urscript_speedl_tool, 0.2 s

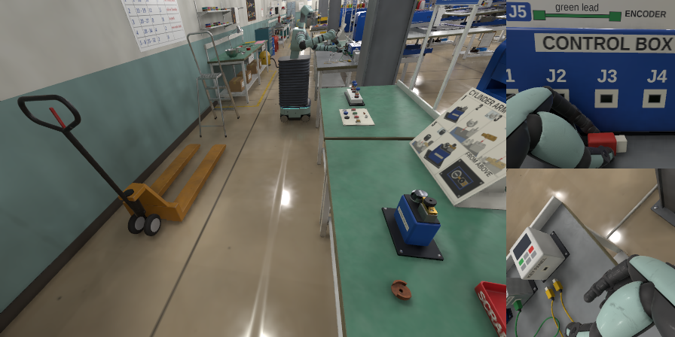R 919 375 2695, 47 25 85, 42 78 -46, 17, tips 13 19 104, 13 60 105, 5 37 62. L 1222 586 3246, 27 61 -75, -95 27 -13, 6, tips 15 -26 105, 13 -53 106, 5 -36 62. Base. Camera 600, -7 59 81, 99 11 0

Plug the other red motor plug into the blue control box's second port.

speedl(in_tool([0.000, 0.000, 0.000, 0.00, 0.00, 0.00]), a=5) # right
rq_move(204) # right
set_thumb([0.000, 0.000, 0.000]) # right
set_index([0.000, 0.000, 0.000]) # right
set_middle([0.000, 0.000, 0.000]) # right
speedl(in_tool([0.000, 0.000, 0.000, 0.00, 0.00, 0.00]), a=5) # left
rq_move(255) # left
set_thumb([0.009, -0.063, -0.024]) # left
set_index([0.014, 0.062, -0.028]) # left
set_middle([0.000, 0.000, -0.015]) # left
set_base([0.000, 0.000, 0.00])
